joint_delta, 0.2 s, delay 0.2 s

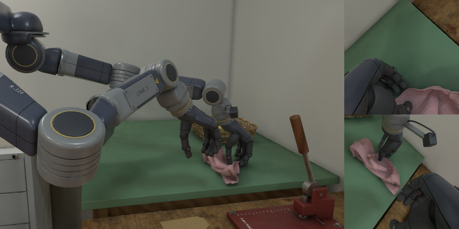R joints 18 69 -73 84 46 -69 37, 573 25 113, 2 8 -100, 90 43 5, 34, tips 15 22 124, 21 71 125, 4 71 125, -13 72 122, -28 74 109. L joints 14 76 -79 32 59 -60 34, 718 193 20, -17 -4 -99, -96 -20 17, 23, tips 15 -29 124, 21 -66 125, 4 -66 125, -13 -66 121, -28 -67 109. Torso joints 527. Base. Camera 472 -776 385, 4 98 -21, 100 -4 2

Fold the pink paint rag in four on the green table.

R500500500500500500500501t500500500i500500500m500500500r500500500l500501500 L513497496528492492515486t500493501i500508501m500507501r500509500l501510500 B500500500
